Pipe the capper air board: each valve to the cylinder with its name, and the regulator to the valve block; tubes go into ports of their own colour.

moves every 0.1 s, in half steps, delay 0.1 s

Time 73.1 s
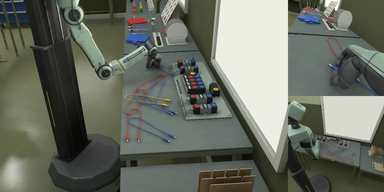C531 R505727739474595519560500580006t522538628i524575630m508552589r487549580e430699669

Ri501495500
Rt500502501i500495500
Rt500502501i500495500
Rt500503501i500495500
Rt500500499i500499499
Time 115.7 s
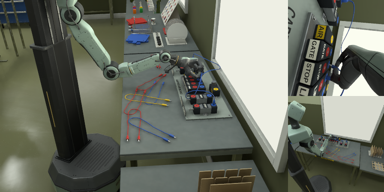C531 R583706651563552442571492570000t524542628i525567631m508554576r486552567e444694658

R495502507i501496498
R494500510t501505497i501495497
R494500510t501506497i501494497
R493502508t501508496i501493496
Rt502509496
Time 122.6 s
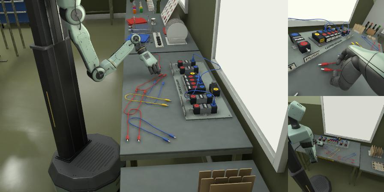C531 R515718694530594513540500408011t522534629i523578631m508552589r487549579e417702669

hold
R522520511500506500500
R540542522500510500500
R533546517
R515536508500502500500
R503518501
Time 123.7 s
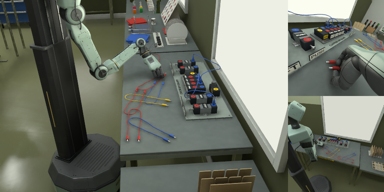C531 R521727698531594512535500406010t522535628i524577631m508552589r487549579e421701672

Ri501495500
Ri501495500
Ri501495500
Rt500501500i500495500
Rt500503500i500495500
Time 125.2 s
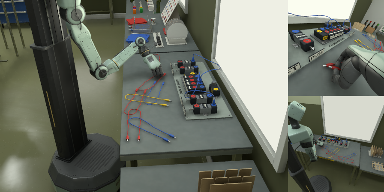C531 R520725697531595512535500407000t522541629i525566631m508552581r487549572e421701672

R478474491m500501500r500501499
R486484494r500501500
Ri501497498m500500502r500500501
hold
hold
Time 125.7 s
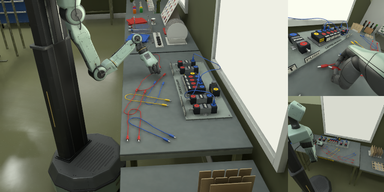C531 R516719696531594512536500407000t522541629i525567631m509553579r486550571e419701671

R512478489t500505498i500496498m500500501r500500501
R524454477498498501500t501507497i501494497m499500500r500501500
R536434466487486502500t501508496i501492496m500500498r500501498
R546422458477470503500m500500497r500501497
R549420455469460505500t501509496i502492496m500501497r500501497
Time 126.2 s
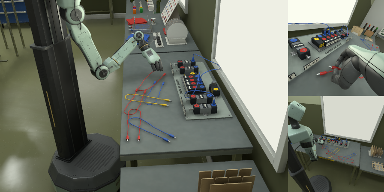C531 R521710691529595509540497408000t522541629i525566631m508553580r486551571e424700672

R546426454462456506500t501512495i502490495m500501498
R549438455460454505500t501513494i502488493
R554448452460450505500t501514493i502486492m500500499r500500499
R555462449458448506500t501516492i503485491
R556474447460448505500i503484490
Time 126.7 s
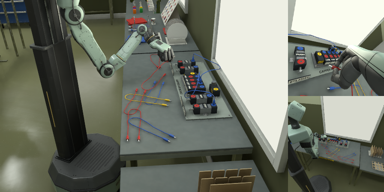C531 R536690676524596485578472444000t523542629i527566631m508554576r486552568e434697670

R559486448460448505500t502516491
R559494448459448503500
R557500449459450503500
R555500449462450504500
R555498449462452506500
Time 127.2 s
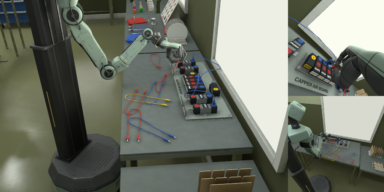C531 R551687661530588463594465494000t522542629i526566631m508554576r486552567e437697664

R555498449464454505500
R556498451466454504500
R557500449466454504500
R551524454466456504500
R542560463467456506500
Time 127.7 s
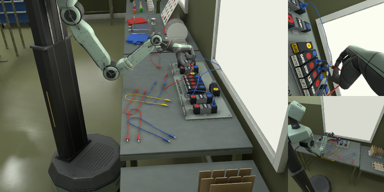C531 R569685645547573450584479550000t522542629i526566631m508554576r486552567e445693655

R527576477473464505500
R512572492485478501500
R500556500494490501500
R496536502498496501500t502515493i502486492m500500499
R499520503t501511495i501490494
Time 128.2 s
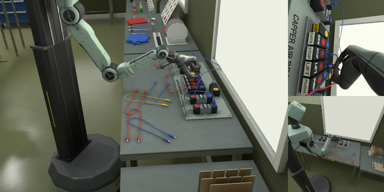C531 R574702641556566450571492570000t522542629i526566631m508554576r486552567e442694652

Rt501508496i501492496
Rt501509496i502491495
hold
Ri502492495
hold
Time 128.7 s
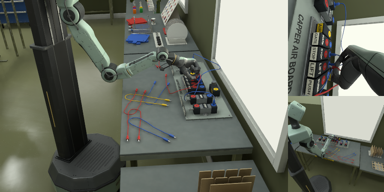C531 R574703641556566450571492570000t522542629i525566631m508554575r486552567e442694652

hold
Ri501491495
Rt501511495i501489494
R500502500t501510495i501491495
Rt500509496i501492496
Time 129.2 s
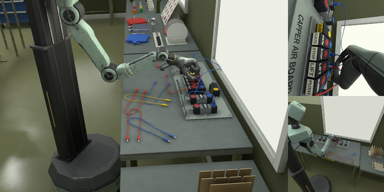C531 R574704641556566450571492570000t522542629i525566631m508554575r486552567e442694652

Rt501509496
hold
hold
R495508498486502487500
R490518498476502474500t501508497
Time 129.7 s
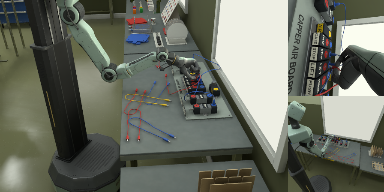C531 R574704641556566450571492570000t522542629i525566631m508554575r486552567e442694652

R489520501482502482500t501509496
R495514503t501510496i502491495
R498510501497500499500t501511495i502490494
R496506502t500507497i501493496
R494502505
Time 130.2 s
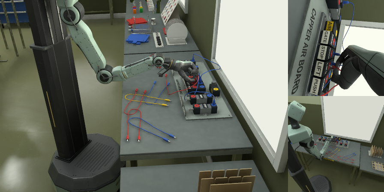C531 R573707640563552442571492570000t522542629i525566631m508554575r486552567e434698654

R492502506t501508496i502492495
R492502506t501509496i502491495
R492502506t502510495i502490494
R494502505t502511495i502489494
Rt502513494i502488493
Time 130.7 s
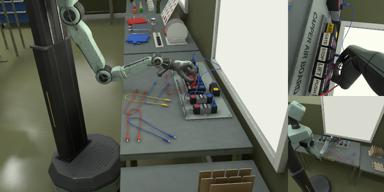C531 R571707642563552442571492570000t522542629i525566631m508554575r486552567e432699654

hold
hold
Rt502512494
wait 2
Rt503519489i504481488m500500502r500500501
R501504502t505528482i506474480
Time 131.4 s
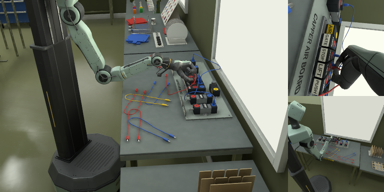C531 R571707642563552442571492570000t522542629i525566632m508554576r486552567e432699654

R500510500502500499500i506473479m500500501
R498516501503500496500t505529481
R496526500504500495500m500500499r500500499
R496538500507500496500
R496542497507500496500
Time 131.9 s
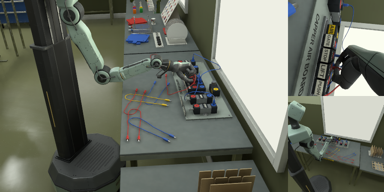C531 R570709642565551443571488570000t520543629i525567632m508554576r486552568e431699654

R495548498505500497500
R497546499
R498534501500500504500
R501518502496500509500
R504502503493500513500
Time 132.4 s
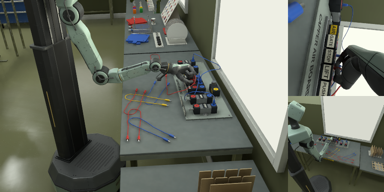C531 R570711642566550444570484569000t517545628i525567633m508554576r487552567e428700654

R504500503493500508500
R502500504
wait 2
R502498504
R502496504t506521487i504477484
Rt502508496i501492495
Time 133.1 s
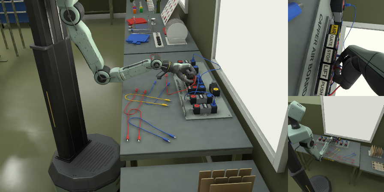C531 R570711642564551442571490570000t518544628i525567633m508554576r486552567e430699654

Rt499500500i500501500
Rt500499500
R502498499i500502500
R502498499t500500499
Rt500498499i500503500
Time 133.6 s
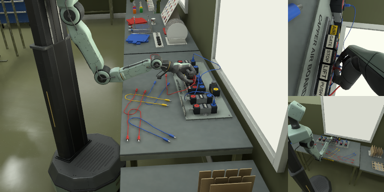C531 R570710642564551443571490570000t518542629i525568633m508554576r487552567e430699655

Rt501494499i499507499m500499504r500499503
Rt503490500i499509498m500500507r500499506
Rt504494500i499506498m500500507r500499506
Rt503499500m500500507r500499507
Rt501503500m500499506r500499506
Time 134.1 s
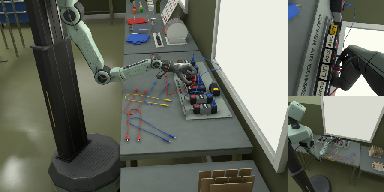C531 R571710642564551443571490570013t521533628i524577631m508553583r487550573e430699655

Ri500499500m500499505r500498505
hold
R498498501i499500500
R486484512
R469470527504502503500t500499500i500501500
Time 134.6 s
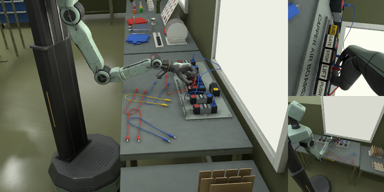C531 R570710643564551442571490570009t522536628i523577630m508552589r487548579e430699655

R455458543516510505500
R447454554531520509500
R447458554544530511500
R449466551550534515500
R453476549551534517500
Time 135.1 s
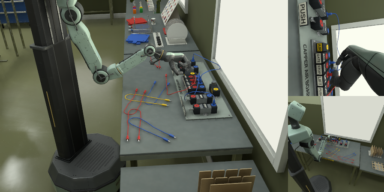C531 R556700656550570449582479553010t522535628i523578630m508552589r487548579e427700658

R455486548552534514500
R454494546552534514500
R454500546553534516500
R457506547551534517500
R456512545551534517500
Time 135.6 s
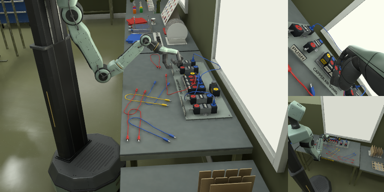C531 R543698670527594478596475512010t522535628i523578630m508552589r487548579e429700661

R454522546553532516500
R454532546550532515500
R455546548550532515500
R458558546548530514500
R478560531532522510500
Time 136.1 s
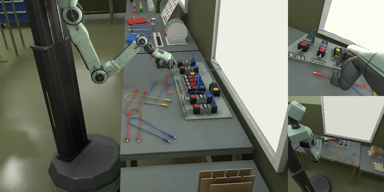C531 R529708685513597520596493473010t522535628i523578630m508552589r487548579e423701661

R500552513518512504500
R510538502
R508522498
R504510498500500500500
hold
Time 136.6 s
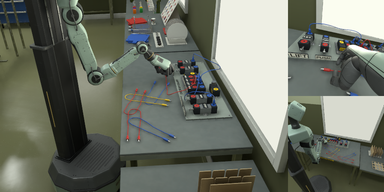C531 R529718688512595530594500465011t522535628i523578630m508552589r487548579e417703660

hold
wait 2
R506520526500512500500
R511540548500522500500
R509542540500516500500
R506534517
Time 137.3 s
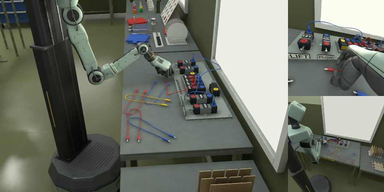C531 R530723693514595529590500457011t522535628i523578630m508552589r487548579e417703662

R502520504
R499506498
hold
Rt500501501i500499500
Rt500504501i500495501
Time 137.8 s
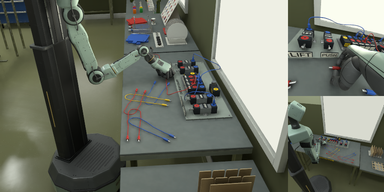C531 R531727696515594529589500455010t522535628i523578630m508552589r487548579e417703662

hold
Ri501495500
Rt500502500i501495500
Ri501495500
Rt499502500i500495500
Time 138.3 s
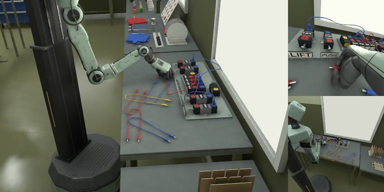C531 R531727696515594529589500455003t523539628i524571631m508552589r487548579e417703662

Rt500498500i500499499
Rt500501499i500498498m500500499r500500499
Rt500503498i501497497m500500496r500500497
R500500500t500504499i501496498r500500496
R499494498t500504499m500500496
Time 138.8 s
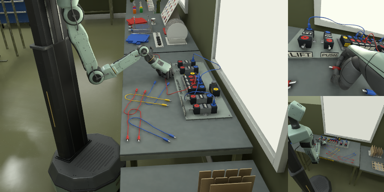C531 R531727696515594529589500455001t523540627i525568630m508552588r487548578e417703662

R498486496t500504499m500500496r500500497
R495476491t500502500i500498500m500500496r500500497
R493470486m500500496r500500497
R490472480m500501497r500501498
R489474479t500503499m500501499r500502499
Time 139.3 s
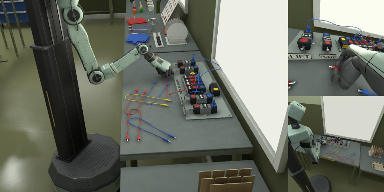C531 R530723694515594529589500455000t523540628i525567630m508552581r487548573e417703662

R493484486i500497499
hold
hold
hold
R504474498t500504499i501496499m500499501
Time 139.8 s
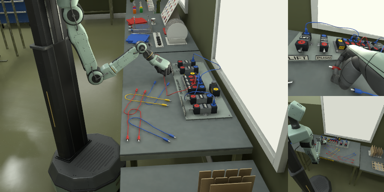C531 R529719691515594529589500455001t523541628i525567631m508553580r487550572e416703661

R510444497497498499500t500506497i501494497m500499500r500500499
R514416497490492498500t501508496i502492496m500500498r500501498
R517398494483486497500i501493496m500501497r500501497
R519390488476480497500t501509496i502492496m500501497
R519390484470474495500t501510496i502491496r500501498
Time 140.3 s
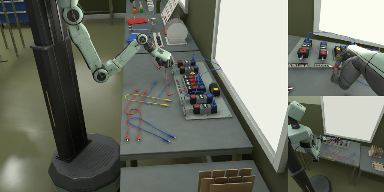C531 R531702689515596524592495460000t523541628i525566631m508553578r487551570e426700664

R519394475468472494500t501512495i502489495
R520398465465470493500t500508497i500493497m500501499r500501499
R527402468462468492500
R535414485460466491500t501508496i501493496m500500499
R541456533460466491500t501510495i502491495
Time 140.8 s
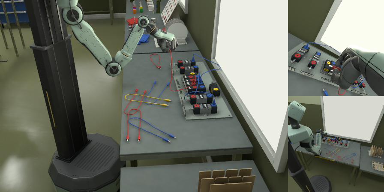C531 R538671680520598494598480494000t523542629i525566631m508555576r487552568e450689669

R545502580458464492500t501512494i502490494
R543530602457464491500t501513493i502488493
R540542605458464488500t501515492i502487492
R538548602459464490500t502516491i503485491
R539550599461464490500
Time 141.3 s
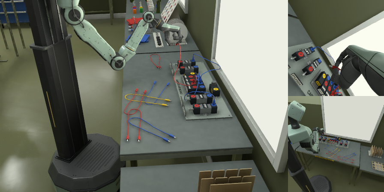C531 R550672699532589467592478532000t523542629i526566631m508554576r487552568e450687679

R540554596465466489500
R537562591468470490500
R529580570471472492500
R520596548477476494500
R508590525484482495500
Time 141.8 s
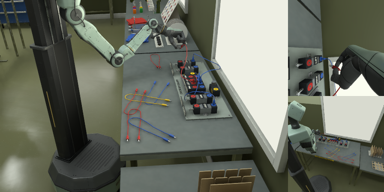C531 R561687722550571451577489563000t523542628i525566631m508554575r487552568e447686687

R500574509491490496500
R498550501
R498530501502498499500t500512494i502489494r500500499
R498514501t500507496i501493496m500500499
Rt500507497
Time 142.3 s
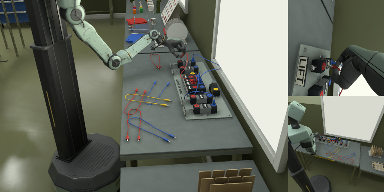C531 R563704725556565450571492570000t523542628i525566631m508554575r487552567e442690685

R499500498
Rm500500501
hold
hold
R499510498486502487500t500507497i501494497
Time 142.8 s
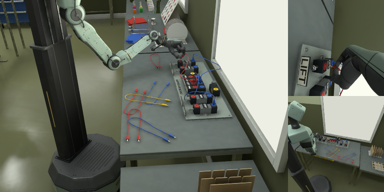C531 R563704725557566450571492570000t523542629i525566631m508554576r487552567e442690685

R498520496475502477500
R496522500482500482500r500500501
R496514502t500506497i501495497
R496508502499500498500
R495504503
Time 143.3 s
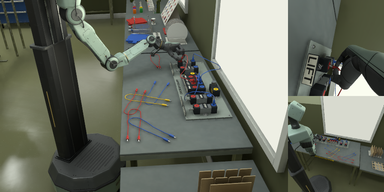C531 R562708725563552443571492570000t523542628i525566631m508554576r487552567e438692685

R494502505
R493500508
R490502507
R491502509t502507497i501493497
Rt502508496i501492496
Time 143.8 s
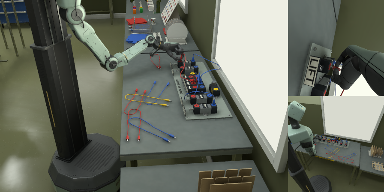C531 R560708726563552442571492570000t521542628i525567631m508554576r487552568e437692685

Rt502509496i502491495
R498502501t502510495i502490494
Rt502511495i502489494
hold
Rt503511495
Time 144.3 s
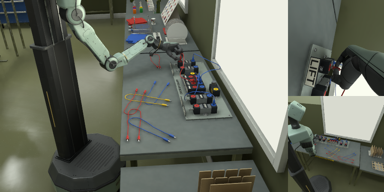C531 R560708727563552442571492570000t521542628i525566631m508554576r487552568e437692685

R502500499
hold
hold
R500500500497500499500t503514493i503487492r500499500
R499502503t504522487i505480486m500500501r500499501
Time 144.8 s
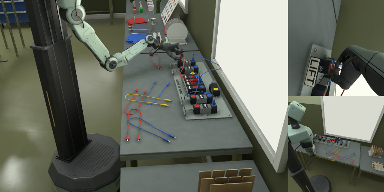C531 R560708726563552442571492570000t522542628i525566631m508554576r487552568e437692685

R499508503501500497500t505527483i506475481
R497516499
R495524498504500495500t506528482i507474480r500500499
R494534496506500495500m500500499
R493542495506500495500
